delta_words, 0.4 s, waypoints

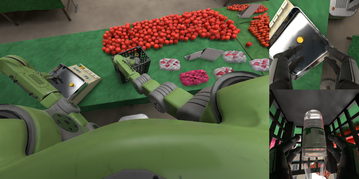R 20 731 582, 57 65 50, -65 -1 76, 78, tips 18 -47 146, 18 47 146, -18 46 146, -18 -46 146. L -539 585 246, 0 100 0, 16 0 -99, 61, tips 18 38 147, 18 -38 146, -18 -38 147, -18 38 147. Camera 1538, 0 93 37, 100 0 0

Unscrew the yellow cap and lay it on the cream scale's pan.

R left 10 up 50 near 10 tipaway 0 open 4t500498500i500502500m500503500r500498500 L right 0 tipnear 1 close 1t500501500i500499500m500500500r500500500
